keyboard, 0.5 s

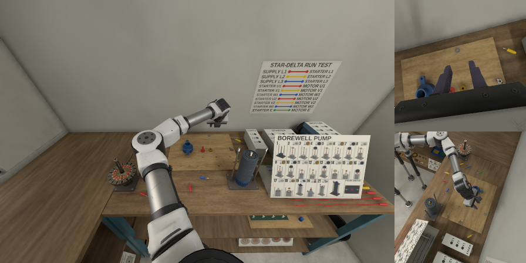R 108 453 680, -1 82 58, 100 1 1, 36. Base. Camera 624, 0 59 80, 100 0 0

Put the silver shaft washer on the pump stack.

> a15 f87 w78
